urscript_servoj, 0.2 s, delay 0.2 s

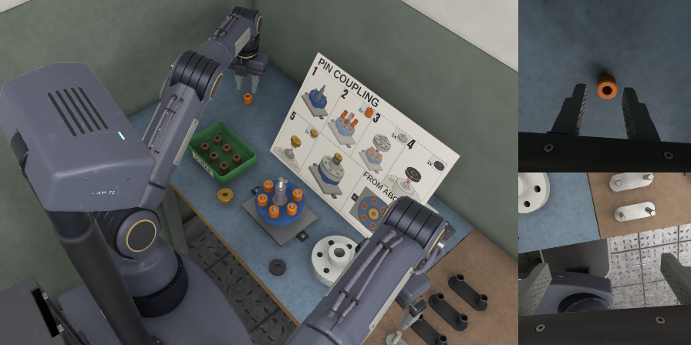R joints -10 -2 5 98 -19 89 17, 351 -229 277, 0 0 -100, 0 -100 0, 110. L joints 13 52 -38 47 13 75 -2, 564 509 55, 0 0 -100, 57 -82 0, 35. Torso joints 487. Base. Camera -32 -420 1133, 34 49 -80, 82 -57 0
servoj([-0.1774, -0.0292, 0.0913, 1.7098, -0.3342, 1.5583, 0.2893]) # right
rq_move(0) # right
servoj([0.2218, 0.9158, -0.6618, 0.8251, 0.2344, 1.3036, -0.0355]) # left
rq_move(173) # left
set_torso([0.487])
set_base([0.000, 0.000, 0.0000])

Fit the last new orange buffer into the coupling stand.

servoj([0.2149, 0.9158, -0.6609, 0.8497, 0.2337, 1.2813, -0.0337]) # left
set_base([0.000, 0.000, -0.0004])
